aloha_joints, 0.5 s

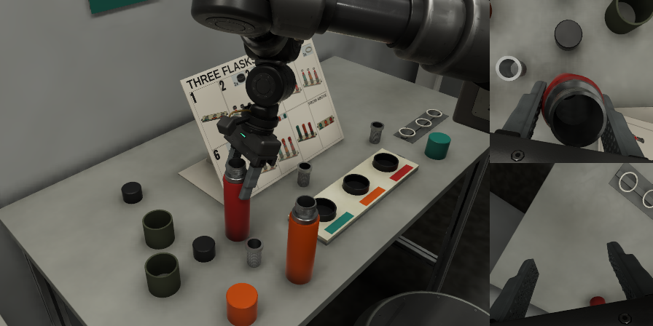R joints 131 53 -126 121 -76 19 108, 437 -381 272, 1 0 -100, -70 71 0, 73. L joints 114 48 -140 128 -73 -17 59, 408 441 130, 9 33 -94, 96 -28 0, 52. Torso joints 760. Base. Camera -75 957 687, 54 -61 -58, -74 -67 0
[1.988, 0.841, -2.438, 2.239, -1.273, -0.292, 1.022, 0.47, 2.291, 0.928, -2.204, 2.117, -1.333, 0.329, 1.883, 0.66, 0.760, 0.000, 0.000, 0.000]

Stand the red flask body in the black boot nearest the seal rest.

[2.050, 0.588, -2.325, 2.265, -1.298, -0.036, 1.399, 0.38, 2.292, 0.927, -2.203, 2.117, -1.333, 0.331, 1.885, 0.66, 0.760, 0.000, 0.000, 0.000]
